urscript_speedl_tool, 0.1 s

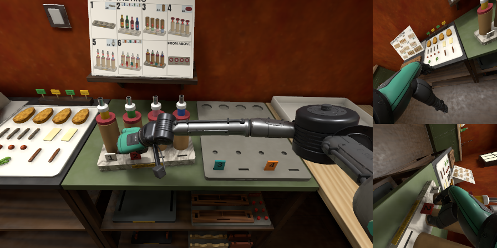R -160 465 429, -8 84 54, -99 -1 -13, 22, tips 15 21 124, 15 72 126, 6 45 63, -10 42 56, -22 42 51. L -486 295 137, 0 100 0, 37 0 -93, 96, tips 15 12 123, 21 -106 124, 4 -106 125, -13 -107 122, -28 -104 102. Base. Head -22 33. Camera 537, 2 62 78, 100 -4 0

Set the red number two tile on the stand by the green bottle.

speedl(in_tool([-0.018, -0.076, -0.103, 0.00, 0.00, 0.00]), a=5) # right
rq_move(169) # right
set_thumb([0.000, -0.013, 0.000]) # right
set_index([0.000, 0.018, 0.000]) # right
set_middle([0.000, -0.005, 0.020]) # right
set_ring([0.000, -0.005, 0.026]) # right
set_little([0.000, -0.001, 0.016]) # right
speedl(in_tool([0.000, 0.000, 0.000, 0.00, 0.00, 0.00]), a=5) # left
rq_move(0) # left
set_thumb([0.000, 0.000, 0.000]) # left
set_index([0.000, 0.000, 0.000]) # left
set_middle([0.000, 0.000, 0.000]) # left
set_ring([0.000, 0.000, 0.000]) # left
set_little([0.000, 0.000, 0.000]) # left
set_base([0.000, 0.000, 0.00])
set_head([0.00, 0.00])
